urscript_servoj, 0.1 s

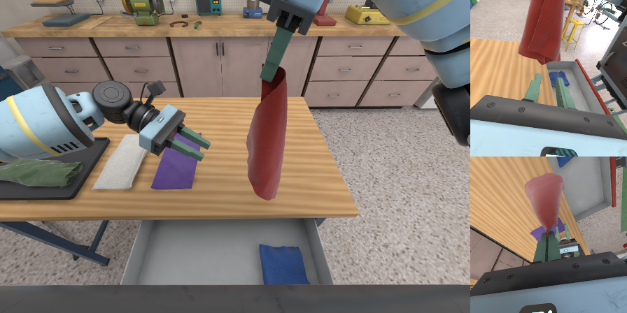R joints 118 17 -51 92 96 -115 -173, 460 -54 1232, 9 24 -97, -95 31 -1, 2. L joints 103 47 -86 97 145 -60 -75, 461 78 1049, -27 -87 -43, -96 29 1, 29. Torso joints 446. Base. Head 0 49. Camera 169 0 1357, 66 0 -75, 0 -100 0
servoj([2.0525, 0.3009, -0.8960, 1.6077, 1.6775, -2.0122, -3.0232]) # right
rq_move(250) # right
servoj([1.8022, 0.8195, -1.4932, 1.7005, 2.5330, -1.0415, -1.3105]) # left
rq_move(188) # left
set_torso([0.446])
set_base([0.000, 0.000, 0.0000])
set_head([-0.0012, 0.8491])

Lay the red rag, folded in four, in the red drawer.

servoj([2.0522, 0.3014, -0.8952, 1.6083, 1.6785, -2.0121, -3.0236]) # right
rq_move(254) # right
servoj([1.8279, 0.7143, -1.4742, 1.5535, 2.5432, -1.1966, -1.3605]) # left
